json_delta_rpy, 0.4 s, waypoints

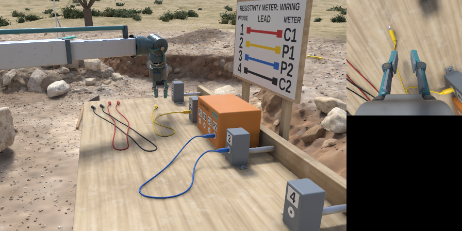R 931 382 80, 14 31 -94, 92 -39 0, 28. Base. Camera 654 -941 411, 23 92 -30, 97 -24 0

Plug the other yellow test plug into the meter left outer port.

{"arm": {"position": {"x": -12.7, "y": 37.8, "z": -20.1}, "rotation": {"roll": 0.0, "pitch": 0.3, "yaw": 14.5}}}
